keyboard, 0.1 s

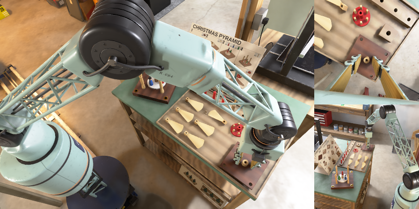R 266 847 272, 0 100 0, 94 0 -35, 48. Base. Camera 903, -11 81 58, 99 13 0

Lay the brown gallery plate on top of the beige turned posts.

> x38
